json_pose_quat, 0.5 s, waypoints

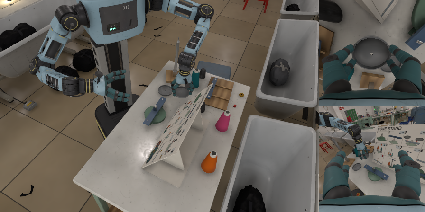R 442 -140 279, 28 94 -19, 92 -32 -21, 112, tips 19 -66 131, 19 66 131, -19 66 131, -19 -66 131. L 435 201 73, 0 0 -100, -39 -92 0, 74, tips 19 44 131, 19 -46 131, -19 -47 131, -19 45 131. Base. Camera 1119 -397 942, -56 37 -74, 52 85 3
{"right": {"position": [0.442, -0.140, 0.279], "rotation": [0.432, -0.664, -0.392, -0.467], "gripper": 0.112, "thumb": [0.019, -0.066, 0.131], "index": [0.019, 0.066, 0.131], "middle": [-0.019, 0.066, 0.131], "ring": [-0.019, -0.066, 0.131]}, "left": {"position": [0.435, 0.201, 0.073], "rotation": [0.001, -0.980, 0.201, 0.000], "gripper": 0.074, "thumb": [0.019, 0.044, 0.131], "index": [0.019, -0.046, 0.131], "middle": [-0.019, -0.047, 0.131], "ring": [-0.019, 0.045, 0.131]}, "base": [0.000, 0.000, 0.000]}

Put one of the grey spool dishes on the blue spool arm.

{"right": {"position": [0.435, -0.165, 0.219], "rotation": [0.258, -0.792, -0.398, -0.384]}, "left": {"position": [0.469, 0.069, 0.130], "rotation": [0.002, -0.975, 0.220, 0.002], "gripper": 0.059, "thumb": [0.019, 0.021, 0.128], "index": [0.019, -0.010, 0.125], "middle": [-0.019, -0.010, 0.125], "ring": [-0.019, 0.010, 0.125]}}
